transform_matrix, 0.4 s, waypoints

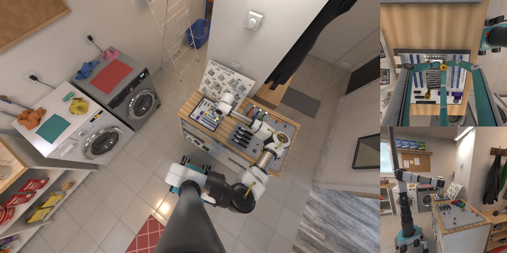R 537 -33 79, 0 1 -100, -74 67 0, 19, tips 0 -16 199, 14 7 199, -15 8 200. Base. Camera 37 13 1064, 33 14 -93, 37 -93 0
matrix: -0.671 -0.741 0.002 0.537 -0.741 0.671 0.007 -0.033 -0.007 0.004 -1.000 0.079; gripper: 0.019; thumb: 0.000 -0.016 0.199; index: 0.014 0.007 0.199; middle: -0.015 0.008 0.200
base: 0.000 0.000 0.000

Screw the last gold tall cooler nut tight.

matrix: -0.667 -0.745 0.001 0.537 -0.745 0.667 0.007 -0.033 -0.006 0.004 -1.000 0.079; gripper: 0.026; thumb: 0.000 -0.019 0.199; index: 0.016 0.010 0.200; middle: -0.016 0.009 0.200
